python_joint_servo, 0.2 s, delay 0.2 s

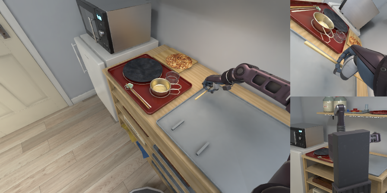R joints 72 70 -86 71 107 -43 -32, 537 -418 895, 0 0 -100, 92 39 0, 0, tips 14 30 90, 16 45 91, 5 37 53, -9 36 47, -18 35 43. Torso joints 664. Base. Head -10 48. Camera 128 -17 1382, 65 -11 -75, -17 -98 0
arm.servo_j([1.260, 1.221, -1.494, 1.243, 1.874, -0.748, -0.561])
arm.gripper.move(0.000)
arm.move_thumb(0.014, 0.030, 0.090)
arm.move_index(0.016, 0.045, 0.091)
arm.move_middle(0.005, 0.037, 0.053)
arm.move_ring(-0.009, 0.036, 0.047)
arm.move_little(-0.018, 0.035, 0.043)
torso.move(0.664)
base.move(0.000, 0.000, 0.000)
head.move(-0.175, 0.846)

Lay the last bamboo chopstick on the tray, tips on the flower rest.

arm.servo_j([1.189, 1.320, -1.436, 1.396, 2.010, -0.779, -0.809])
arm.move_thumb(0.016, 0.039, 0.086)
arm.move_index(0.018, 0.036, 0.086)
